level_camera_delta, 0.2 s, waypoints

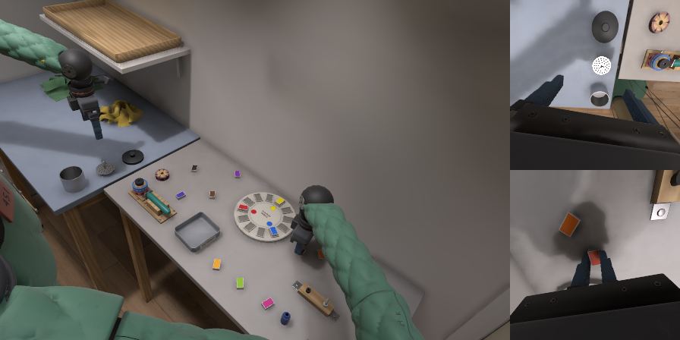R 227 834 590, 0 100 0, -55 0 -84, 18. L -462 669 894, 0 100 0, 62 0 -79, 110. Camera 853, 7 67 74, 99 -10 0

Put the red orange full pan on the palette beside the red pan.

R488460514500500500482 L500500500500500500500
